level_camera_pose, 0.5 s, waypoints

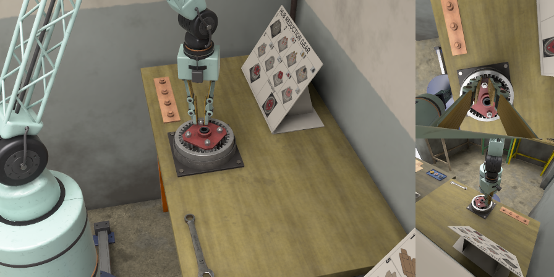R -35 1043 1327, 0 100 0, 100 0 -9, 22. Camera 1938, -1 65 76, 100 1 0
R491761582500600500600500491022

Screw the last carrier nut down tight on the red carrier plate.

R490761581500600500577500564022
